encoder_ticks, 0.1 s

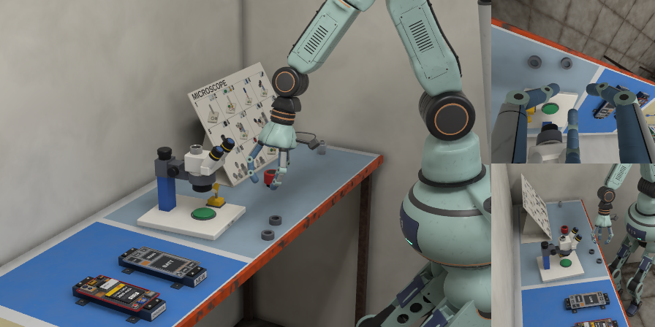R joints 7 9 127 27 24 -77, 402 -7 914, 23 14 -96, 66 70 26, 48, tips 0 -32 146, 27 16 147, -28 15 147. Torso joints 236. Base. Camera 616 1813 1683, -8 -93 -37, -100 9 -1
2124,2153,3497,2359,2320,1174,48,0,-32,146,27,16,147,-28,15,147,236,0,0,2048

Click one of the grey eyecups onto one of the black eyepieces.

2078,2246,3450,2198,2315,1366,48,0,-32,146,27,16,147,-28,15,147,236,0,0,2048
